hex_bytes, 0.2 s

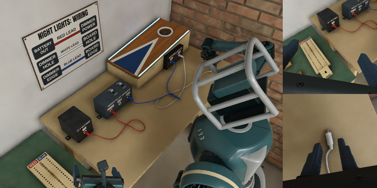R 423 1041 1269, 32 91 25, 63 -1 -78, 30. L -144 764 424, -32 50 81, 92 36 14, 110. Base. Camera 1088, 0 71 70, 100 0 0

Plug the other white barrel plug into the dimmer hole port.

7DA8098F67F780180FBAF800800800800800800000800800800
